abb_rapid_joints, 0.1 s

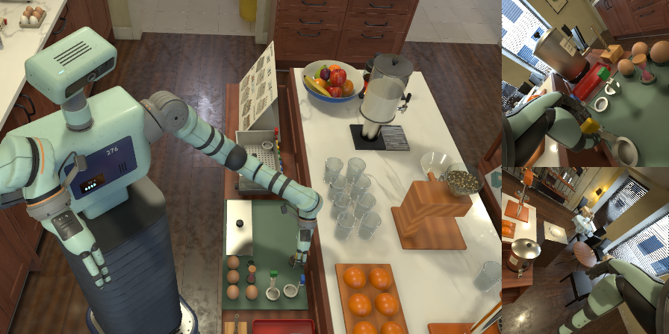R joints 130 70 -82 94 -113 110 -163, 432 -182 736, 0 0 -100, 100 0 0, 81, tips 13 -10 103, 18 89 104, 3 90 105. L joints 15 36 7 62 90 -80 -44, 449 436 112, 0 0 -100, -74 68 0, 27, tips 13 -20 104, 17 -59 105, 3 -59 105. Torso joints 440. Base. Camera 880 -260 1420, -47 47 -74, 66 75 5
T_ROB_R: MoveAbsJ [130.4,70.2,-82.3,93.6,-113.3,109.6,-163.1], vmax, fine, tool0;
T_ROB_R: g_MoveTo 80.6;
T_ROB_R: Set_thumb [12.6,-10.3,103.3];
T_ROB_R: Set_index [17.8,89.0,104.3];
T_ROB_R: Set_middle [3.4,89.6,105.3];
T_ROB_L: MoveAbsJ [15.3,36.0,6.6,62.1,90.0,-80.4,-44.4], vmax, fine, tool0;
T_ROB_L: g_MoveTo 26.7;
T_ROB_L: Set_thumb [12.7,-19.7,104.2];
T_ROB_L: Set_index [17.4,-59.0,105.4];
T_ROB_L: Set_middle [3.0,-59.0,105.5];
Set_torso [440.2];
Set_base [0.0,0.0,0.0];

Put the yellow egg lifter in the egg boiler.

T_ROB_L: MoveAbsJ [15.3,36.0,6.6,62.3,89.9,-80.3,-44.2], vmax, fine, tool0;
T_ROB_L: g_MoveTo 21.2;
T_ROB_L: Set_thumb [12.7,-23.2,104.2];
T_ROB_L: Set_index [17.4,-55.0,105.4];
T_ROB_L: Set_middle [3.0,-55.0,105.4];
Set_base [0.1,0.0,0.0];
